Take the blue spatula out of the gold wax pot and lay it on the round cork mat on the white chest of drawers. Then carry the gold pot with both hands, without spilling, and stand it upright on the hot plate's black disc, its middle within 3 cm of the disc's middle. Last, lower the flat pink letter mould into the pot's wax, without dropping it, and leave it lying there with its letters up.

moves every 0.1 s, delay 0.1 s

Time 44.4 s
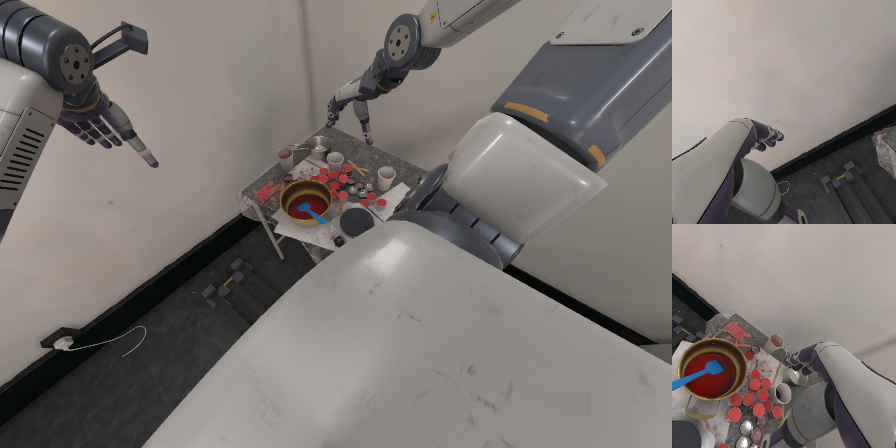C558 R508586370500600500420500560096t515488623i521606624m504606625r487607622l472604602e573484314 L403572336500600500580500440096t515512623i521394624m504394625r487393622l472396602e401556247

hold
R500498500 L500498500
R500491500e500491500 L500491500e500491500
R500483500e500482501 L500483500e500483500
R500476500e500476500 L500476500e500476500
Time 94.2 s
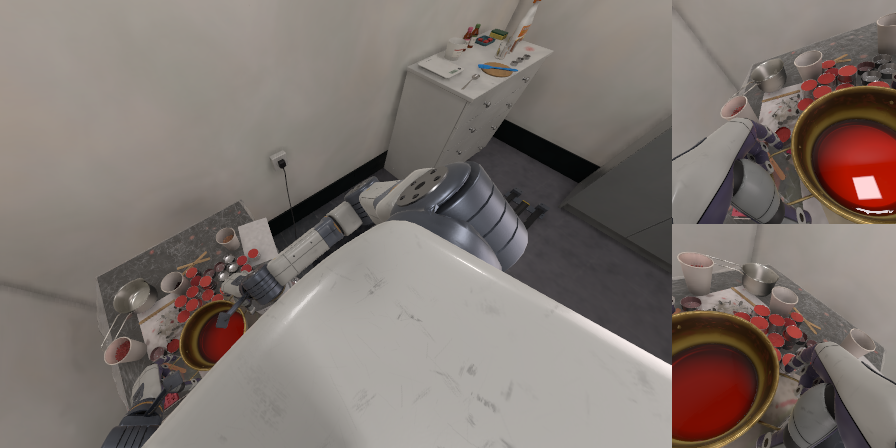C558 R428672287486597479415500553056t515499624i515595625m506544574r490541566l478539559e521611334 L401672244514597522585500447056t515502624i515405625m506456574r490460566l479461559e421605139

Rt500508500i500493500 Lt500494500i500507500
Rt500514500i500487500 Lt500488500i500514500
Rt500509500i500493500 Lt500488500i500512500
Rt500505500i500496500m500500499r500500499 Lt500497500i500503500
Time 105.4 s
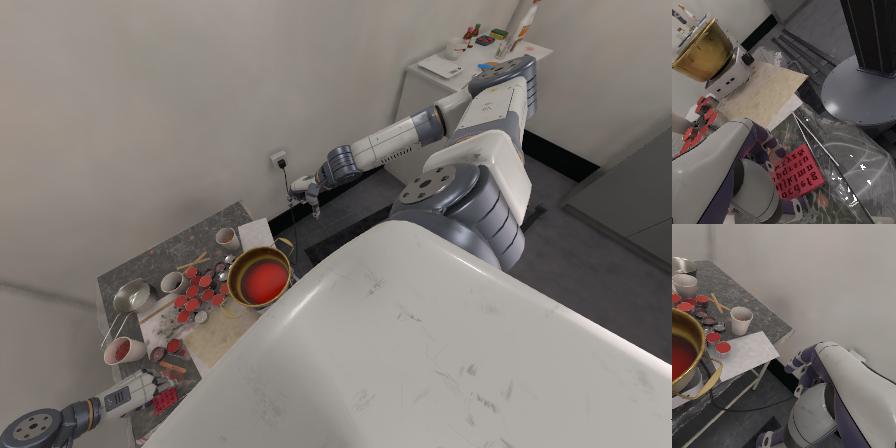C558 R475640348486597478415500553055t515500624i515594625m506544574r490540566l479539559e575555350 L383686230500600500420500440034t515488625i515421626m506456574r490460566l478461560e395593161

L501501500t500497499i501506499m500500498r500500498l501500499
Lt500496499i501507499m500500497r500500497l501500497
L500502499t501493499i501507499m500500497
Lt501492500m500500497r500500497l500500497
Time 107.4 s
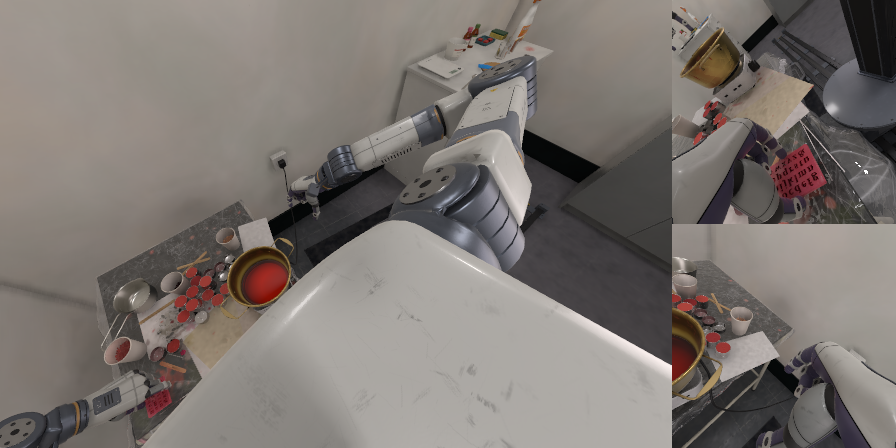C558 R475640348487597478415500553055t515500624i515594625m506544574r490540566l479539559e575554350 L384679230500600500420500440033t515487624i515423625m506455566r490459558l478459553e395589158

hold
L502495502
L504489505
L508479509
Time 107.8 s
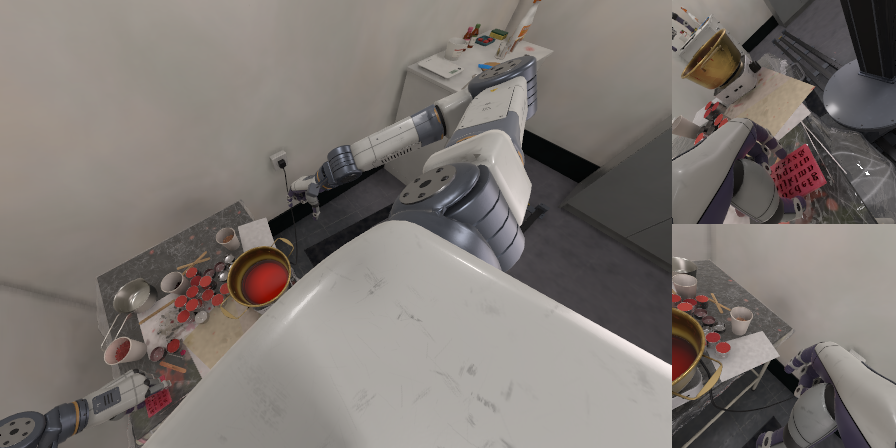C558 R475640348487597478415500553055t515500624i515594625m506544574r490540566l479539559e575554350 L385677231500600500420500440033t515487624i515423625m506455566r490459558l478459553e394589157

L513470514
L518464519
L521463524
L526466529e492491508
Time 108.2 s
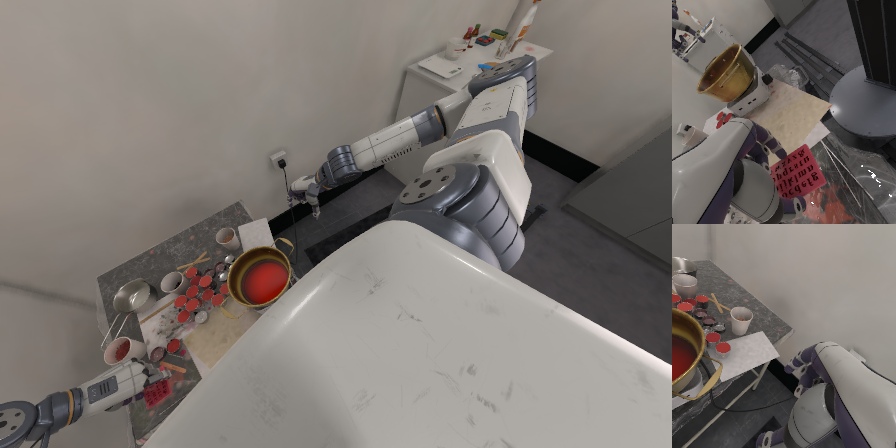C558 R475640348487597478415500553055t515500624i515594625m506544574r490540566l479539559e575555350 L391663239500600500420500440033t515487624i515423625m506455566r490459558l478459553e393584156

L529470532
L531473533
L532474534
L532475535
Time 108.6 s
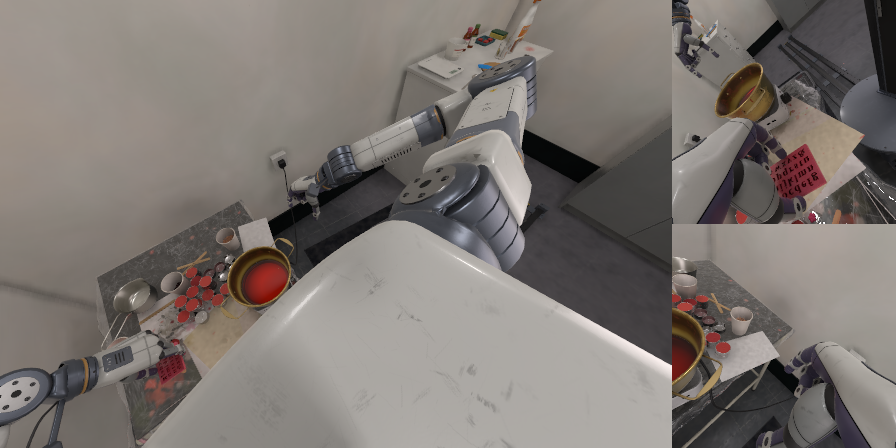C558 R475640348487597478415500553055t515500624i515594625m506544574r490540566l479539559e575555350 L404651253500600500420500440033t515487624i515423625m506455566r490459558l478459553e390584162

L532476535
L532480536
L534485537e495505537
L535492538e497506541
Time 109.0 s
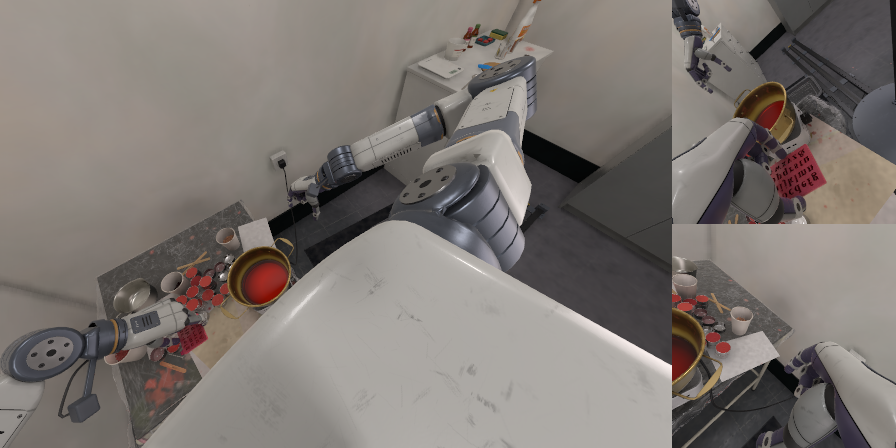C558 R475640348487597478415500553055t515500624i515594625m506544574r490540566l479539559e575555350 L418643268500600500420500440033t515487624i515423625m506455566r490459558l478459553e387586176

L536496539
L536499539
L536500539
L536500539
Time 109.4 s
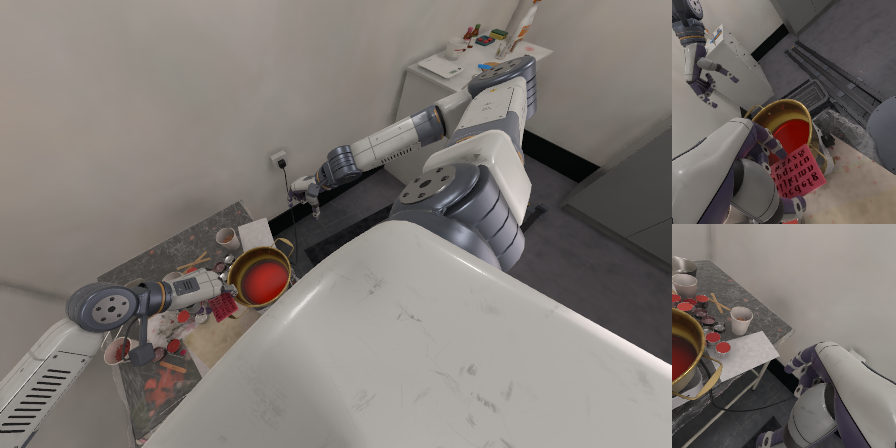C558 R475640348487597478415500553055t515500624i515594625m506544574r490540566l479539559e575555350 L433642284500600500420500440033t515487624i515423625m506455566r490459558l478459553e389590194

L535501537500500500500
L530506532
L524513526
L515523516
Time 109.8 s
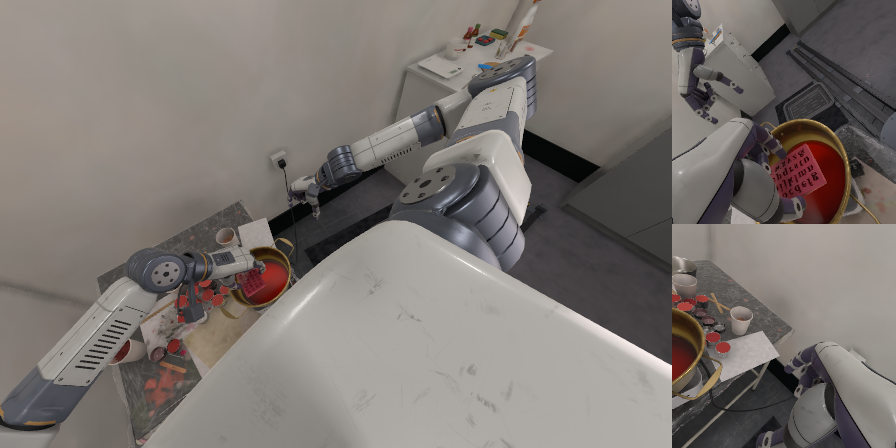C558 R475640348487597478415500553055t515500624i515594625m506544574r490540566l479539559e575555350 L446645298500600499420500440033t515487624i515423625m506455566r490459558l478459553e394594210

L507529508
L502534502e509512501
L500533500e507510500
L501530499
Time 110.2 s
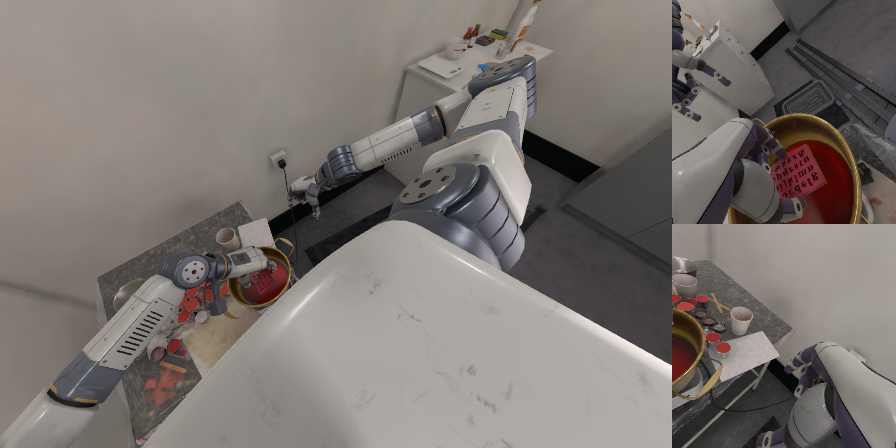C558 R475640348487597478415500553055t515500624i515594625m506544574r490540566l479539559e575555350 L448658300500600499420500440033t515487624i515423625m506455566r490459558l478459553e399599212

R500500500 L500523500
L500516500
L500511500
L500507500
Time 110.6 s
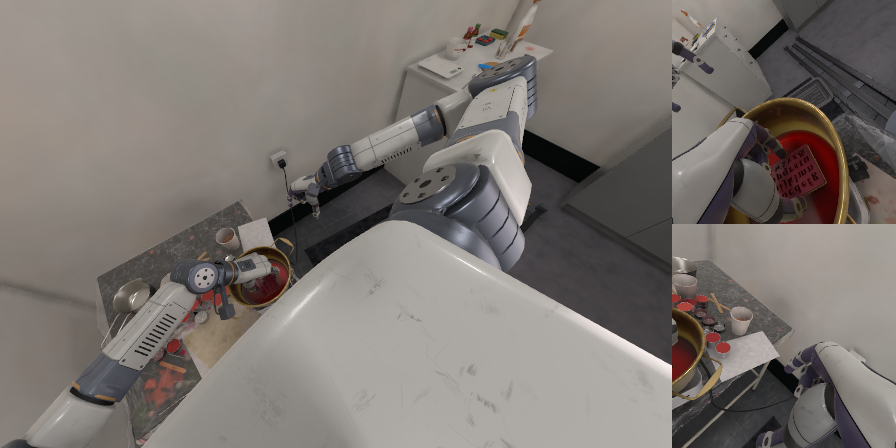C558 R475639348487597478415500553055t515500624i515594625m506544574r490540566l479539559e575554350 L448666300500600500420500440033t515487624i515423625m506455566r490459558l478459553e401602212

L500504500i501507500
hold
hold
hold
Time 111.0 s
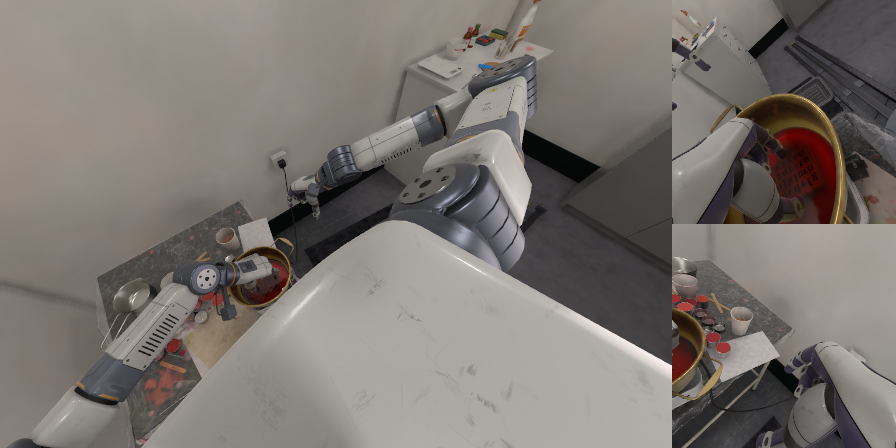C558 R475639348487597478415500553055t515500624i515594625m506544574r490540566l479539559e575555350 L448667300500600500420500440033t515487624i515423626m506455566r490459558l478459553e402603212

Lt500493499i500508499
hold
Lt500496500i500504500m500501502r500500502l501501501
Lt500501500i500496500m500501505r500500504l500500502
